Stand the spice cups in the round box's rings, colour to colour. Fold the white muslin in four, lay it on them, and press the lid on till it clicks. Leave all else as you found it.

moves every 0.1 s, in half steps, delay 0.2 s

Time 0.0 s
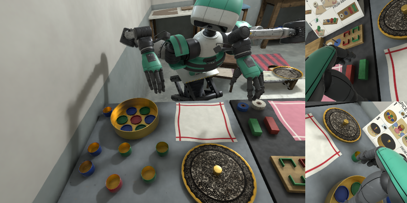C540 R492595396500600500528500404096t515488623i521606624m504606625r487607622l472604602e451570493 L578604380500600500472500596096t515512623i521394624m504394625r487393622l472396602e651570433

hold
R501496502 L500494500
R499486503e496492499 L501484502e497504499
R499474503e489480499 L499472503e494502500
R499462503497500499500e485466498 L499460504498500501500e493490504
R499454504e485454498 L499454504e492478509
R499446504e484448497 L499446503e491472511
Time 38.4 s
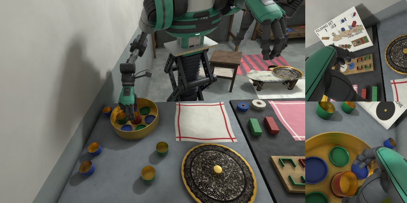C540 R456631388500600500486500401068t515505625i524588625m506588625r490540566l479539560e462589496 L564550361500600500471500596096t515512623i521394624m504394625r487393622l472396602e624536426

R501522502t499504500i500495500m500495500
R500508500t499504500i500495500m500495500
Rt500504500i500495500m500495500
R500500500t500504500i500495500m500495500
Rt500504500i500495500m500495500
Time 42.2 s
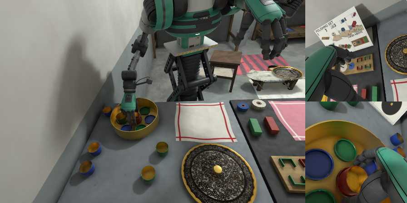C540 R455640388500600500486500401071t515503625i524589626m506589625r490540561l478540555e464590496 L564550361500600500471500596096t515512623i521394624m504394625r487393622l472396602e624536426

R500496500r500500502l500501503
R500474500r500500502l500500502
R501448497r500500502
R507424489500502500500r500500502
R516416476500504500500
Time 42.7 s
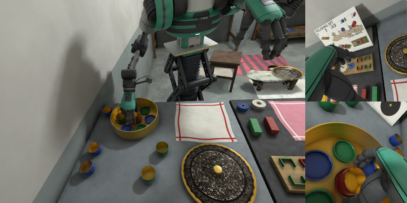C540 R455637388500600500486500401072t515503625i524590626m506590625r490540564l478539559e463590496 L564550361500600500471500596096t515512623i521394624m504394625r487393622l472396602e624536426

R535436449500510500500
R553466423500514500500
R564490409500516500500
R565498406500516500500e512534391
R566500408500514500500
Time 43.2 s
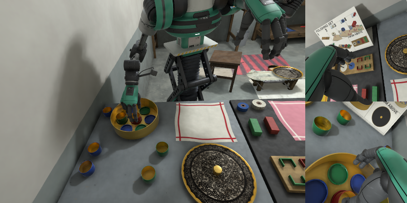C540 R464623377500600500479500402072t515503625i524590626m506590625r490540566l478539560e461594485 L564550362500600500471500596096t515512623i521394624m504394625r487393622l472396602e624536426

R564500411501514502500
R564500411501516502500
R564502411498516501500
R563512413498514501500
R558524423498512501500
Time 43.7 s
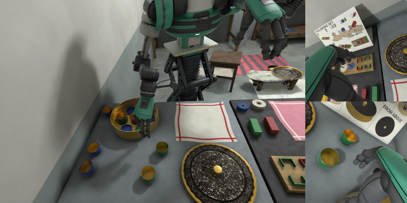C540 R480623354500600501466501406072t515503625i524590626m506590625r490540566l478539560e468600458 L564550361500600500471500596096t515512623i521394624m504394625r487393622l472396602e624536426

R538538448498510501500
R519546475
R507536496
hold
hold
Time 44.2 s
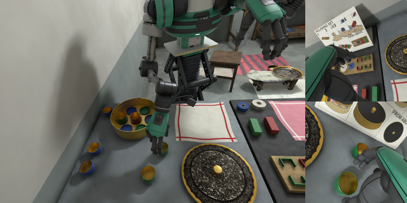C540 R490631340499600501458500409072t515503625i524590626m506590625r490540566l478539560e478601442 L564550361500600500471500596096t515512623i521394624m504394625r487393622l472396602e624536426

hold
hold
R495516497t500504500i500496500m500495500
R491532497
R491540497t500504500i500496500m500495500
R496536499t500504500i500496500m500495500
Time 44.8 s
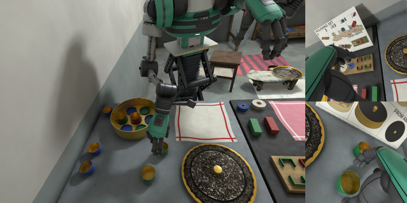C540 R490633340500600500458500409071t515504625i524589626m506589625r490540566l478539560e478601443 L564550361500600500471500596096t515512623i521394624m504394625r487393622l472396602e624536426

R500522500i500496500m500495500
Rt500504500i500496500m500495500
Rt500504500i500495500m500495500
Rt500504500i500495500m500495500
Rt500504500i500495500m500495500
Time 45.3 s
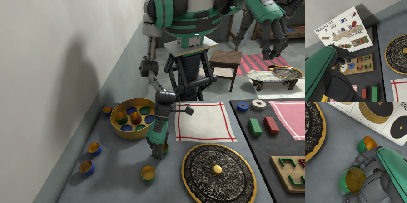C540 R488640339500600500458500409057t515510625i524583626m506581625r490540566l478539560e479601444 L564550361500600500471500596096t515512623i521394624m504394625r487393622l472396602e624537426

Rt500504500i500495500m500495500
Rt500499500i500494500m500501500
Ri500494500m500501500
Rt500503500i500499500m500498500
Rt501510499i499498499m500495499r500500499l500501499
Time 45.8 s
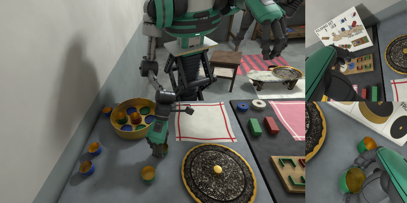C540 R488640339500600500458500409049t515512625i524575626m506576625r490540566l478539560e479601444 L564550361500600500471500596096t515512623i521394624m504394625r487393622l472396602e624536426

Rt501515499i499497499m500493499r500500497l501500497
R500496500i499495499l501501497
R500478500i499493499m500493499r500500497
R500452500t500512498m500493498r500500497l501500498
R499424503500502500500l500500498
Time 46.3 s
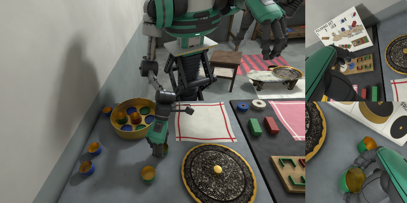C540 R489640339500600500458500409047t515514625i524575626m506576626r490540563l479539557e479601444 L564550361500600500471500596096t515512623i521394624m504394625r487393622l472396602e624537426

R494410508500504500500t500513498r500500497l500500498
R480422523500516500500
R465450542500528500500t501513499i500494499r500501497l500501498e492502515
R456480554502534499500e493506531
R455496556502536499500e497508537
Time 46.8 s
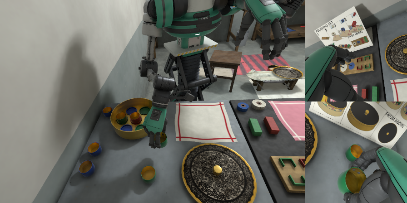C540 R487623341500600499454499411047t515513624i524574625m506575625r490540560l479540554e478601442 L564550361500600500471500596096t515512623i521394624m504394625r487393622l472396602e624536426

R455506556502536499500r500501498l500501498
R455508558500536500500
R455508556500536500500
R455506556501536502500r499501499
R455506556503536501500
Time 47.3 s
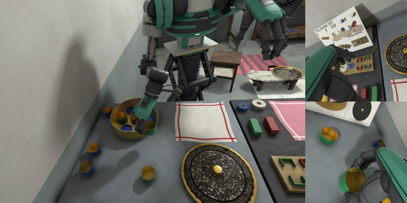C540 R476621355501600500430500429047t515513624i524574625m506575625r490541557l478541551e477603452 L564550361500600500471500596096t515512623i521394624m504394625r487393622l472396602e624536426

R457506555503536501500
R464506545502530499500e489500526
R475504533500522500500e485498519
R484502517
hold
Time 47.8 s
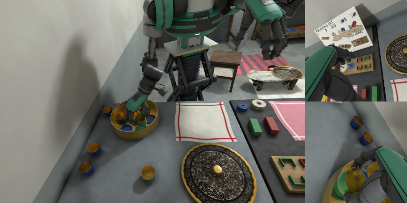C540 R465623368501600500412500453047t515513624i524574625m506575625r490542556l478542551e478604460 L564550361500600500471500596096t515512623i521394624m504394625r487393622l472396602e624536426

hold
hold
R501526502
R501552502e493498517
R501570502e489496520
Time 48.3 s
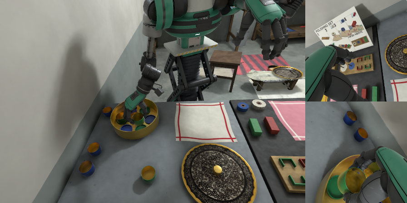C540 R463624371500600500410500457047t515513624i524574625m506575625r490542556l478542551e477603462 L564550361500600500471500596096t515512623i521394624m504394625r487393622l472396602e624536426

R500564500e481494514
R501554502500500500500e487496510
R501538502
R500518500
hold
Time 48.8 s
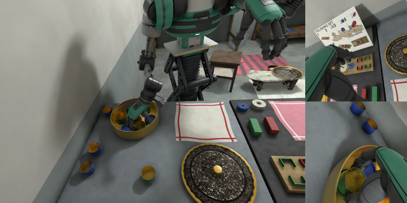C540 R463639371500600500409500458047t515513624i524574625m506575625r490542556l478542551e474603465 L564550361500600500471500596096t515512623i521394624m504394625r487393622l472396602e624536426

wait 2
Rt502510499i499496499m500496499r500501500
Rt501503500i500499500m500499500
Rt500499500i500501500m500501500r500499500
Rt500499500i500501500m500501500r500499500
R500504500t500498500i500502500m500502500
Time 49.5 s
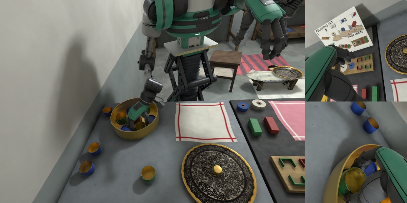C540 R463640371500600500410500457047t515512624i524574625m506575625r490543556l478542551e474603466 L564550362500600500471500596096t515512623i521394624m504394625r487393622l472396602e624537426

Rt500498500i500503500m500502500
Rt500495500i500507500m500507500r500500501l500499501
Rt500491500i500513500m500512500r500498503l501498503
Rt500493500i500512500m500511500r500499506l501498505
Rt501497500m500507500r500499504l500499503
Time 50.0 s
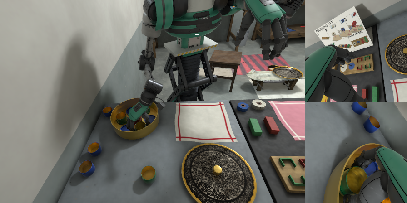C540 R463641371500600500410500457055t514509624i524578625m506579625r490542556l478541551e474603466 L564550361500600500471500596096t515512623i521394624m504394625r487393622l472396602e624536426

Rl500500502
Rr500501504l500500502
R501494502r500500504
R500474500r500501503
R499448498r500500502l501500502
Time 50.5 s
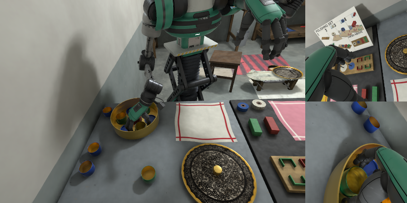C540 R463640371500600500410500457072t515503624i524590625m506590625r490540562l478539556e474603466 L564550361500600500471500596096t515512623i521394624m504394625r487393622l472396602e624536426

R502420487500496500500
R504410474500488500500
R509434447500476500500l500500501e479490446
R512468425500468500500e477486440
R515492414500462500500
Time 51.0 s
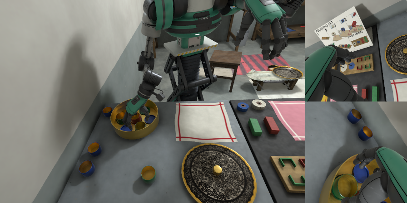C540 R464626368500600500411500454072t515503624i524590625m506590625r490540566l479539559e473602461 L564550361500600500471500596096t515512623i521394624m504394625r487393622l472396602e624536426

R514500412500462500500
R515502414500462500500
R515502414500460500500
R517502413498460501500
R516502411497460499500
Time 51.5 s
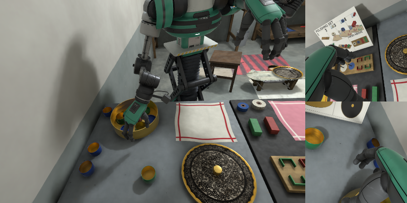C540 R467623348500600501429500430072t515503624i524590625m506590625r490540566l479539559e469599446 L564550361500600500471500596096t515512623i521394624m504394625r487393622l472396602e624536426

R516502411497460499500
R514504412497462499500
R515514414497462499500
R515524420497464499500
R510540445498474501500
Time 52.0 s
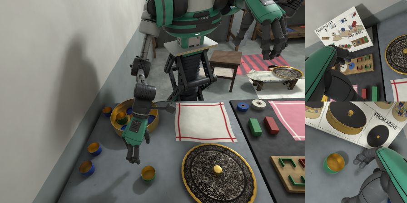C540 R471623326500600501457501410072t515503624i524590625m506590625r490540566l479539559e469592430 L564550361500600500471500596096t515512623i521394624m504394625r487393622l472396602e624536426

R506548473498486501500
R504538492
hold
hold
hold
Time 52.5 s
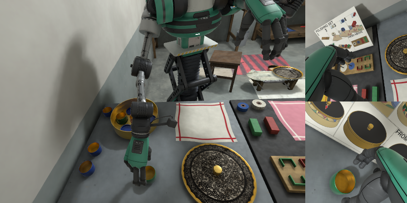C540 R473632314500600500475500403072t515503624i524590625m506590625r490540566l479539559e471588422 L564550361500600500471500596096t515512623i521394624m504394625r487393622l472396602e624536426

hold
R504518499t500505500i500495500m500495500
R508534498
R508540498t500505500i500495500m500495500
R506534498t500504500i500495500m500495500
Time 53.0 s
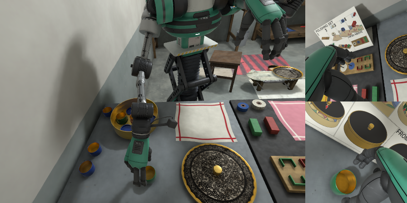C540 R474633314500600500474500403071t515504624i524589625m506589625r490540566l479539559e472588422 L564550361500600500471500596096t515512623i521394624m504394625r487393622l472396602e624536426

R503522501t500504500i500495500m500495500
Rt500504500i500495500m500495500
Rt500504500i500495500m500495500
Rt500504500i500495500m500495500
Rt500504500i500495500m500495500
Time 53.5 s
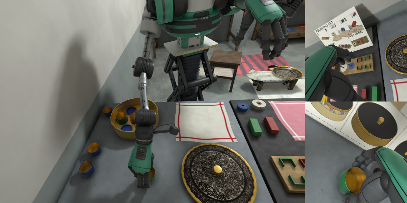C540 R475640314500600500474500403055t515511624i524581625m506580625r490540566l479539559e473589422 L564550361500600500471500596096t515512623i521394624m504394625r487393622l472396602e624536426

Rt499500500i500495500m500499500
Rt500503500i499499500
Rt500508499i499498499m500498499r500500498l500500499
Rt501513499i499497500m500495499r500500497l501500497
Ri500495500
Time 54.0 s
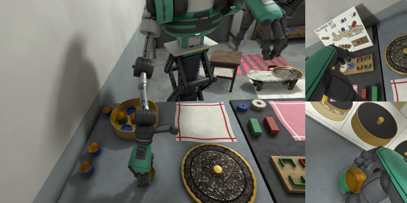C540 R475640314500600500474500403049t515512625i524576626m506577625r490540566l479539559e473589422 L564550361500600500471500596096t515512623i521394624m504394625r487393622l472396602e624536426

Rt501512499i500493500m500493499r500500497l501501497
R500496500i499492499r500500497l501500498
R500474500l500500498
R500444500i499494499r500500497l500500498
R499414509500496500500
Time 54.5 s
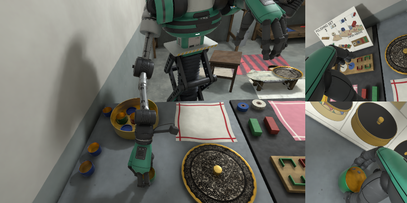C540 R475640314500600500474500403047t515514625i524576626m506576625r490540562l479540556e473589422 L564550361500600500471500596096t515512623i521394624m504394625r487393622l472396602e624536426

R499404523500492500500r500501497l500501498
R494426554502480499500
R493462584502468499500e437512568
R490490602502462499500r500501498l500501498
R489500606501460497500
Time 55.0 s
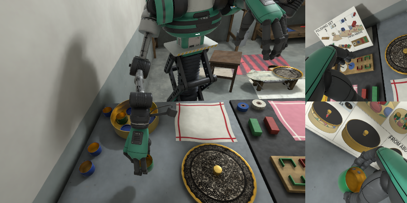C540 R474622318500600499481499402047t515514625i524576626m506576625r490541558l479540553e468589425 L564550361500600500471500596096t515512623i521394624m504394625r487393622l472396602e624536426

R489504606501458497500
R491506605502458499500r499501499
R490506604502460499500
R490506604504460499500
R488504604503460497500e476486591
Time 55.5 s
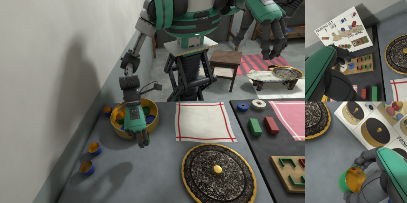C540 R472621344499600499515499401047t515514625i524576626m506576625r490542556l478541551e452590449 L564550361500600500471500596096t515512623i521394624m504394625r487393622l472396602e624536426

R489504606501460497500e484484591
R489506606502460499500e489482592
R491506605502458499500e491476586
R491506605502458499500e496474583
R489504606502460499500e502472581
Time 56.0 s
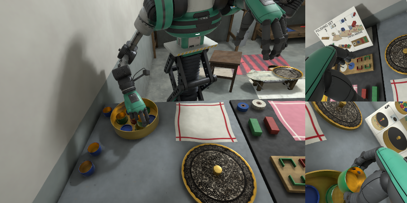C540 R469622370500600499547499412047t515514625i524576626m506576625r490542556l478541551e447587472 L564550361500600500471500596096t515512623i521394624m504394625r487393622l472396602e624536426

R488504604502460499500
R490504602502462499500
R491504586502468499500
R494504567502474499500
R495502537
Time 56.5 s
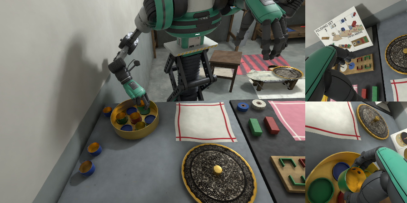C540 R467623396499600499575500434047t515514625i524576626m506576625r490542556l478541551e447580493 L564550361500600500471500596096t515512623i521394624m504394625r487393622l472396602e624536426

hold
R498500501502500499500
hold
hold
R506526500
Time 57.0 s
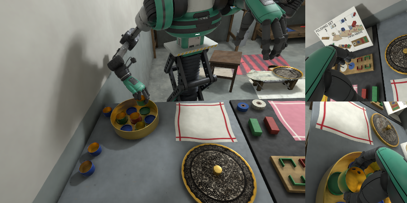C540 R466623404500600500582500443047t515514625i524576626m506576625r490542556l478541551e449577499 L564550361500600500471500596096t515512623i521394624m504394625r487393622l472396602e624536426

R513552500
R511568501
R506564500
R502552499500498500500
R500536500
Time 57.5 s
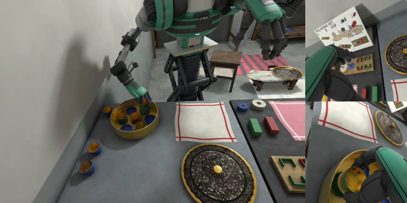C540 R468632404500600500582500442047t515514625i524576626m506576625r490542556l478541551e450579498 L564550361500600500471500596096t515512623i521394624m504394625r487393622l472396602e624536426

R500518500
hold
hold
hold
Rt500510499i500496499m500496499
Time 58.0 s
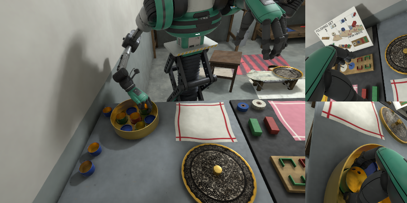C540 R468639404500600500582500443046t516514625i524575626m506575625r490542556l478541551e451580497 L564550362500600500471500596096t515512623i521394624m504394625r487393622l472396602e624536426

Rt500503500i500499500m500499500
Rt500499500i500501500m500501500
Rt500499500i500501500m500501500
Rt500498500i500502500m500502500
Rt500498500i500503500m500503501
Rt500495500i500507500m500508501r500499501l500499501
Rt499490500i500512500m500516501r501497503l501497503
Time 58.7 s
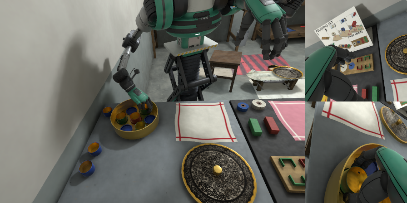C540 R468640404500600500582500443050t516512625i524577625m506576624r490542556l478541551e451580497 L564550361500600500471500596096t515512623i521394624m504394625r487393622l472396602e624536426

Rt499492500i500511500m500519501r500498506l500499504
Rt499496500m500510500l500499503
R500496500m500501500l500501504
R500472500m500497500r500500502
R497446499500502500500r500500502l500500503
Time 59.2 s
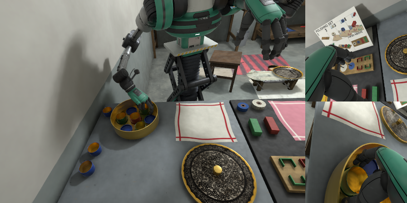C540 R468640404500600500582500443074t515503625i524590626m506594626r490540561l478540554e451580497 L564550361500600500471500596096t515512623i521394624m504394625r487393622l472396602e624536426

R491420490500506500500r500500502
R483414478500514500500r500500502
R470436457500524500500r500500502l501500501
R456470440500534500500r500500502l501500501
R449492430500538500500
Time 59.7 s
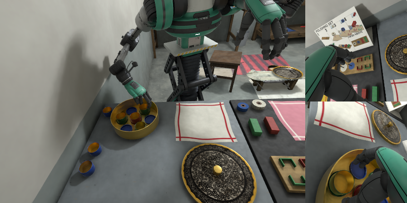C540 R466626402500600500580500440073t515503625i524590625m506591626r490540564l478539558e449578497 L564550361500600500471500596096t515512623i521394624m504394625r487393622l472396602e624536426

R449500430500540500500
R449502432500540500500
R449502432500540500500
R451500431499538503500
R451500429499538503500
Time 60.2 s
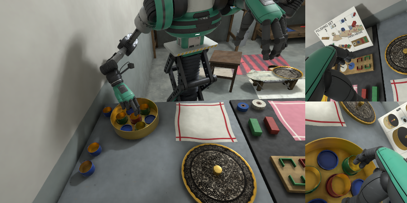C540 R454622386501600500557500418073t515503625i524590625m506591626r490540566l479539559e446582487 L564550361500600500471500596096t515512623i521394624m504394625r487393622l472396602e624536426

R449502430499540503500
R449502432501540502500
R451502431499540503500
R451500431499540503500
R449502432499540503500
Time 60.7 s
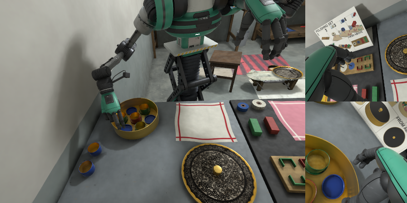C540 R442623369501600501526501403073t515503625i524590625m506591626r490540566l479539559e443584473 L564550361500600500471500596096t515512623i521394624m504394625r487393622l472396602e624536426

R449500430499538503500
R449502430499538503500
R451502431499540503500
R451502431499540503500
R451500431499538503500
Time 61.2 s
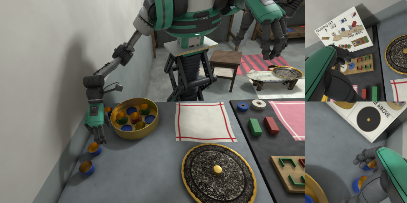C540 R429623351500600500492500400073t515503625i524590625m506591626r490540566l479539559e443584457 L564550361500600500471500596096t515512623i521394624m504394625r487393622l472396602e624536426

R451500431499538503500
R451502431499540503500
R451512431501540502500
R455522436499536503500
R469538455499524503500
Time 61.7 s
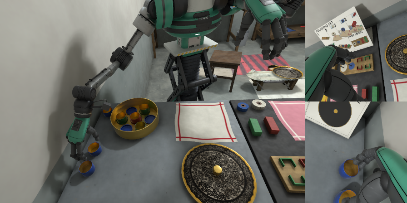C540 R417623334501600500459500409073t515503625i524590625m506591626r490540566l479539559e445580438 L564550361500600500471500596096t515512623i521394624m504394625r487393622l472396602e624536426

R487548477499512503500
R498536492
R500516500
hold
hold
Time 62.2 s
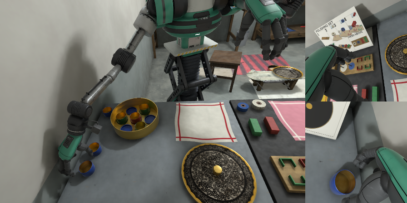C540 R410632324501600500443500418073t515503625i524590625m506591626r490540566l479539559e451576424 L564550361500600500471500596096t515512623i521394624m504394625r487393622l472396602e624536426

hold
R503516497t500503500i499495500m500495500
R506532494
R506540494t500503500i500495500m500495500
R503534497t500503500i500495500m500495500
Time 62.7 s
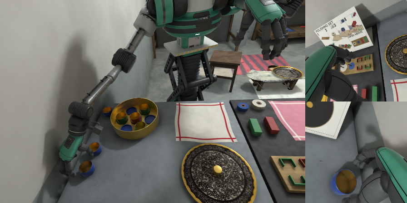C540 R410633324500600500443500418071t515503625i524589625m506590626r490540566l479539559e452577424 L564550361500600500471500596096t515512623i521394624m504394625r487393622l472396602e624536426

R502522499t500503500i500495500m500495500
Rt500503500i500495500m500495500
Rt500503500i500495500m500495500
Rt500503500i500495500m500495500
Rt500504500i500495500m500495500
